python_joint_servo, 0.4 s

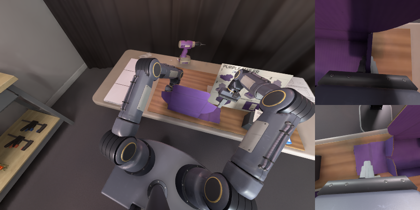R joints 2 61 0 56 -14 82 3, 563 -212 118, -32 10 -94, -2 99 11, 0. L joints -5 70 -1 61 -14 76 19, 519 123 38, -42 -3 -91, -5 100 -1, 9. Torso joints 502. Base. Camera 37 26 761, 48 21 -85, 39 -92 0
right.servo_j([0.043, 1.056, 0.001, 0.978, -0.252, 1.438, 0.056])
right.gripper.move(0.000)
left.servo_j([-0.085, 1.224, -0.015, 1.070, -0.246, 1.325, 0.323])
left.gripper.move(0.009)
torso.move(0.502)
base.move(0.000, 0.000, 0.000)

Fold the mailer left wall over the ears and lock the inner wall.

right.servo_j([0.213, 1.082, 0.017, 0.972, -0.228, 1.329, -0.104])
left.servo_j([-0.040, 1.206, 0.017, 1.087, -0.220, 1.304, 0.266])
left.gripper.move(0.004)
